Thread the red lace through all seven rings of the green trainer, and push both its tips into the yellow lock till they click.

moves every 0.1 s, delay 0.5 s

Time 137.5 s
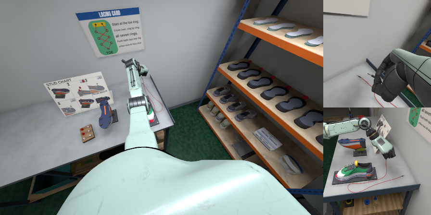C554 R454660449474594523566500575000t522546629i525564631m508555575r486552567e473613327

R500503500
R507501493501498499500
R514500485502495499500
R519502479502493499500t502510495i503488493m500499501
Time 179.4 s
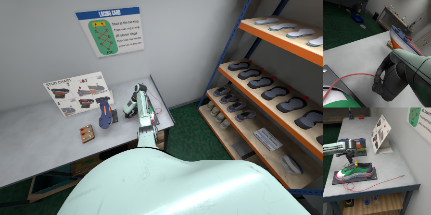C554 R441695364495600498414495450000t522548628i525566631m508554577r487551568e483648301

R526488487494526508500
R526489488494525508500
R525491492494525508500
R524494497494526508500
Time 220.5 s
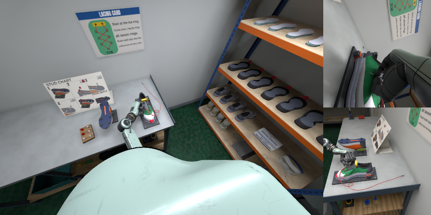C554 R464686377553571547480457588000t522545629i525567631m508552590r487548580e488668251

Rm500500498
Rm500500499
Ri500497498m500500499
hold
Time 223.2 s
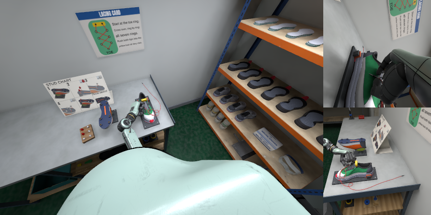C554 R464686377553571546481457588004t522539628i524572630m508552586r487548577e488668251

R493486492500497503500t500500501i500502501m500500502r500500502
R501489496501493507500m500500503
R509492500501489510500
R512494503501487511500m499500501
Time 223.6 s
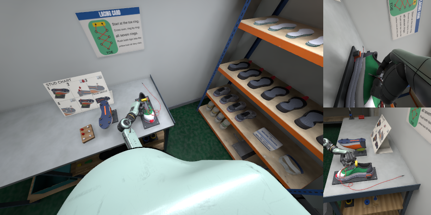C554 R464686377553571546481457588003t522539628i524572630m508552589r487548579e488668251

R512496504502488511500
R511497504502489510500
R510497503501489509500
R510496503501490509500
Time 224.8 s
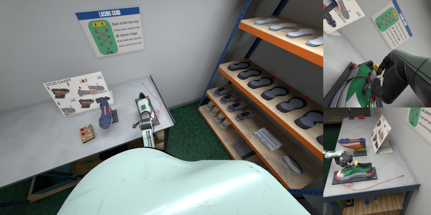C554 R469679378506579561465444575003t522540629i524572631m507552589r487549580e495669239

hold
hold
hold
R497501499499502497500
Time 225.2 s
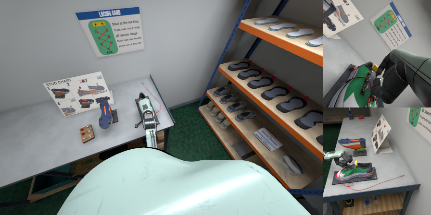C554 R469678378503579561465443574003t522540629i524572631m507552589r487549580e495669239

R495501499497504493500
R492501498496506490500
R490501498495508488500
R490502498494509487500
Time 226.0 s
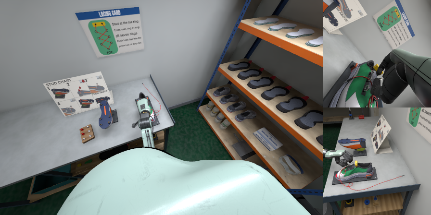C554 R467679377516580557464451579003t522540629i524572631m507552589r487549580e494669242

R490507498494508487500
R494508500495506490500
R499509502497504494500
R504509503498502497500
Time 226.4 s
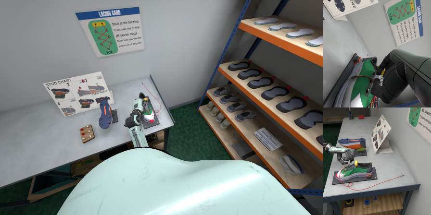C554 R464681376540579546467466588003t522540629i524572631m507552589r487549580e489668250

R506507503
R504504502
R501502500500500500500
hold
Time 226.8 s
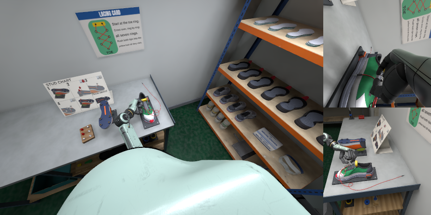C554 R462684375558574535472478594003t522540629i524572631m507552589r487549580e484667257

hold
Ri499500500
R501501501
R502502502
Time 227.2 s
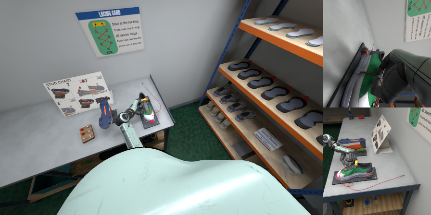C554 R464686376560573533473479594003t522540629i524572630m507552589r487549580e484667257

R503503502
R503504501i499501501
R500500501500500500500i499501502
R500500500i499502502
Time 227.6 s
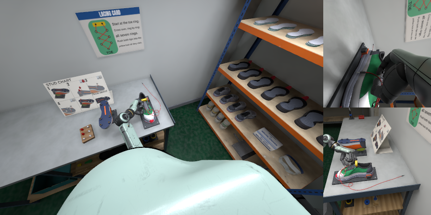C554 R464686376560573533473479594003t522540629i524572630m507552589r487549580e484667257

Ri499502502
hold
hold
hold
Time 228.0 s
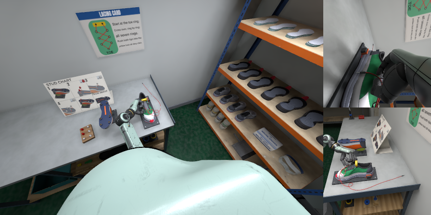C554 R464686377560573534473479594002t522540629i524571629m507552589r487549580e484667257

Ri499501501
R502501500t500504500i500497501
Rt500505500i501495500
hold
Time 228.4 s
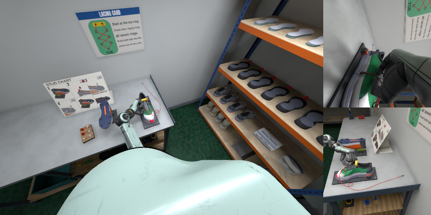C554 R464686376560573534473479594003t522540629i524572631m507552589r487549580e484667257

Rt500504500i501495500
Rt500503500i500495500
Rt500503500
Rt500504500i500496500
Rt500504500i501496500
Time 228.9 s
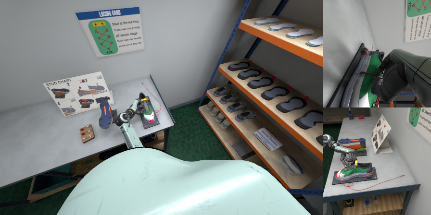C554 R464686376560573534473479594000t522545629i525568630m507552589r487549580e484667257

Rt500505499
Rt500503498i500497499r500500499
Rt501507496i501494497m500500497r500500497
Rt501510494i502491495m501500496r500500496
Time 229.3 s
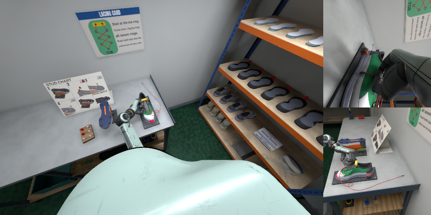C554 R464686376560573534473479594000t522548629i525564631m507552589r487549580e484667257

Ri502490495r500500496
Rm500500496r500500497
Rm500500496r500500497
Rm500500496r500500497
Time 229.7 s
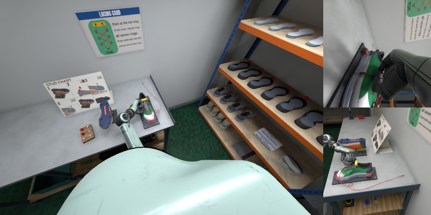C554 R464686376560573534473479594000t522548630i525563631m507552589r487549579e484667257

Rm500500496r500501497
Rm500500496r500501497
Rm500500496r500501497
R500501500m500501497r500501497
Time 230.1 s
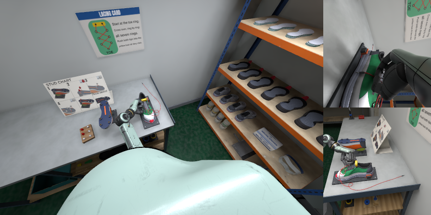C554 R464686376560573534473479594000t523548630i527563631m508552583r487549574e484667257

R498499500499500502500
R496495499497499507500m500502499r500501498
R495490498496497513500t500508495i500493496m500501499
R493486497494495520500t499506496i499496497
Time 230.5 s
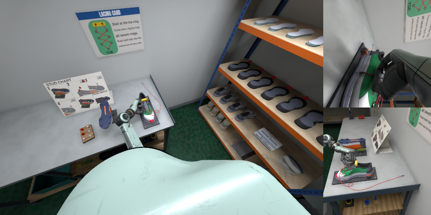C554 R464686376560573534473479594000t523548630i527563631m508552578r487550570e484667257

R486485493492493524500t500507496i500495497
R475486487491491526500t501508495i501494496
R465488479491489526500t501509495i502493496
R456490474491488525500i502492495
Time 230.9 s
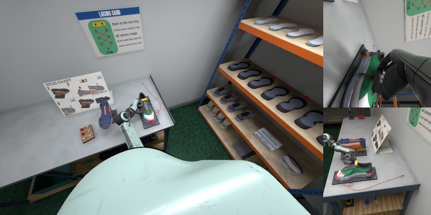C554 R462684375551580532473479594000t523548630i526563631m508554576r487551567e485667257

R450490471492490520500t501511494i501491495
R446489470495494513500
R454492477497503507500
R473500489496516504500
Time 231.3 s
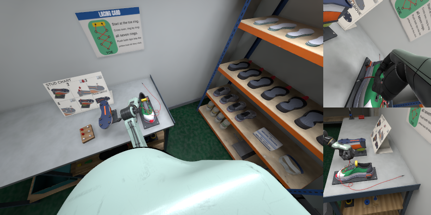C554 R450679369513596525468480593000t523548630i525563631m508554576r487551567e487667257

R489504498497520502500
R497502500498512501500
hold
R501500500t501509494i502492495
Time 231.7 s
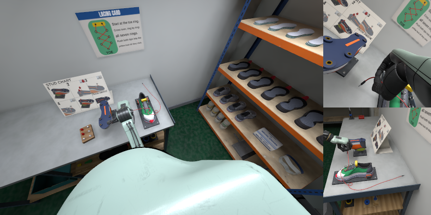C554 R427675358492598518466480592000t522548630i525563631m508554575r487551567e485667256

Rt501507496i501494497r500501500
Rt501506497i501495498
R502504503499508500500i501495497m500500501
R508508507497521500500r500500501
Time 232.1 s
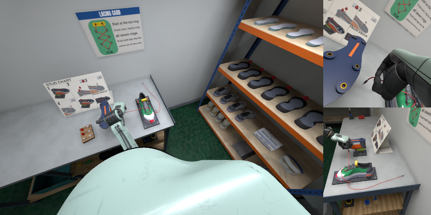C554 R425676357493598516485483597000t522548630i525563631m508554575r487551567e482667257

R511510510496528501500
R511511511496530501500t501507496i501494497
R511512510496531501500t501508495i501493496
R512511510496531500500t501509495i501492496r500500499
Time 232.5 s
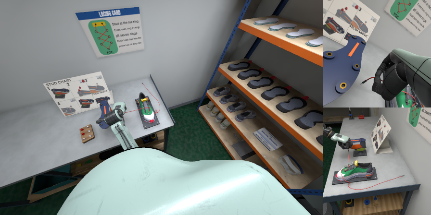C554 R425677358493598516490483598000t522548630i525563631m508554576r487552567e481667258

R512511510496531500500t501510494i501491495m500500499
R511511511496531501500t501511493i502491494
R511511511496531501500
R512511511496531500500
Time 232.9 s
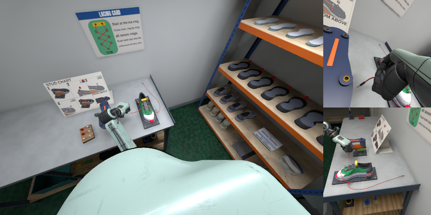C554 R430682362497599512534490594000t522548630i525563631m508554576r487552568e475664264

R512510510497528501500
R512510509499524503500
R510510504501518503500
R509511499502512503500
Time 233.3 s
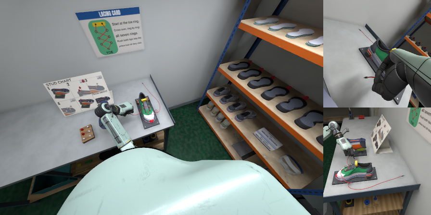C554 R436687366500600506573496568000t522548630i525563631m508554575r487552567e467659274

R506513492501507502500
R505515487t501508495i501493496
R504515486499501499500t501506497i501495498
R504515485m500500501
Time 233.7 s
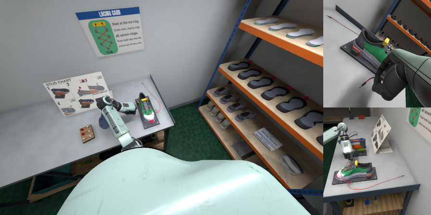C554 R441692369498600505593500537000t522548630i525563631m508554575r487552567e464654283

R504514485499501500500r500500501
R504514485498501500500
R504514485
R504515485499501499500
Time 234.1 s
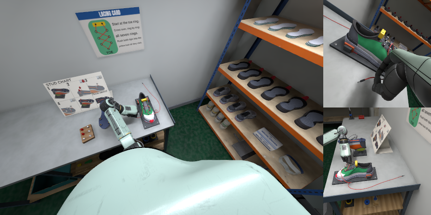C554 R443698365497600506595501530000t522548630i525563631m508554575r487552567e466656279

R503514487499501499500
R503512488498501500500
R502508492
hold
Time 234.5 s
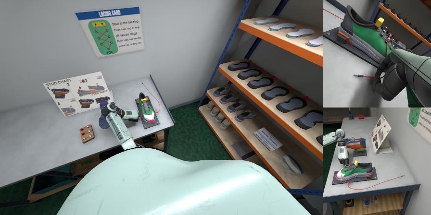C554 R445704358498600504596501529000t522548630i525563631m508554576r487552568e469659274

Rt501507496i501495497
Ri501494497
Rt501509495i501493496
Rt501507495i501495496m500500501r500499501
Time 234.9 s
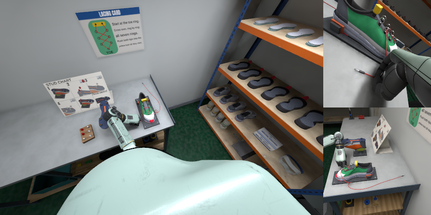C554 R446709353498600502596501528000t522548630i525563631m508554576r487552568e471661271

Rt500502497i500501498m500499506r500498505
Rt500495499i499507500m500500507r500497508
Rt500493500i499509500m500499510r500500508
Rt500492501i498509501m500498506r500499506
Rt500496500i499506501m500499505r500499504
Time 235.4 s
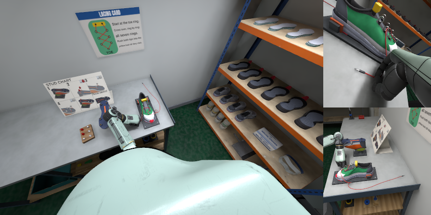C554 R446709353498600502596501528000t522548630i525563631m508554577r487552568e471661271

Ri499504501
hold
Ri500501500
hold
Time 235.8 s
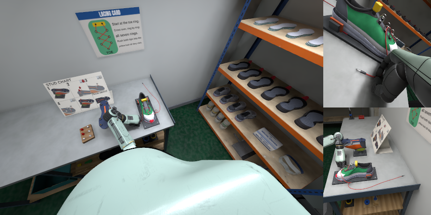C554 R446710353498600502596501528001t522542629i524571630m508552587r487550578e471661271

hold
Ri500500501
R500495500501498500500i500499501
R500485500502495501500
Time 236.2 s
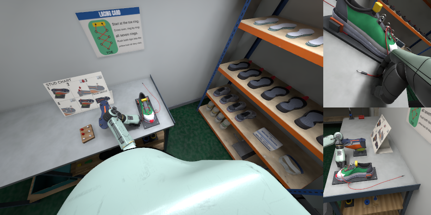C554 R446709353498600502596501528004t522540629i524574630m508552589r487548580e471661271

R500483502501489500500
R499488504499483499500i500499499
R498493504498478498500
R499495505499475498500
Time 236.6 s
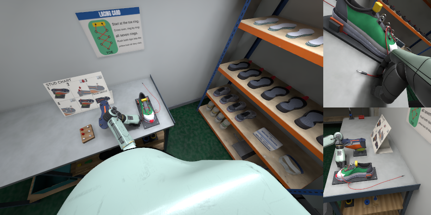C554 R446709353498600503596501529004t522540629i524574631m508552589r487548580e471661270

R499495505499474499500
R499495504499474500500
R499495505500474500500
R499496505501475500500
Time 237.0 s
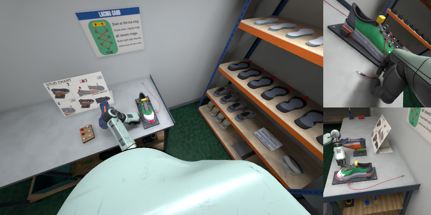C554 R446703354499600501586500551003t522540629i524573631m508552589r487548580e473663267

R498497504500475500500
R498497505500474500500
R498498505500474500500
R499499505500475501500
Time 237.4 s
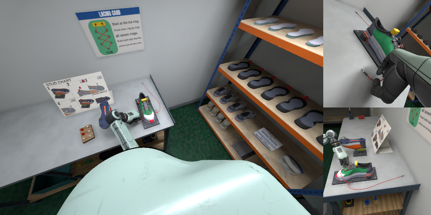C554 R445701356500600499559501581003t522540629i524573630m508552589r487548580e479665262

R499500504501474501500
R498500504501474501500
R498500505500474501500
R498500505500474501500
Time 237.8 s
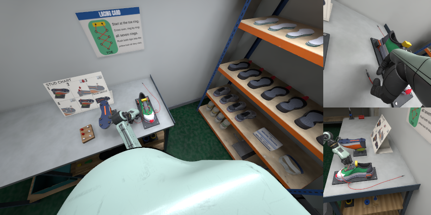C554 R444699359501600499523501597003t522540629i524573630m508552589r487548580e484667258

R498501505500475501500
R498500505500475501500
R498500505500474500500
R497500504500474500500
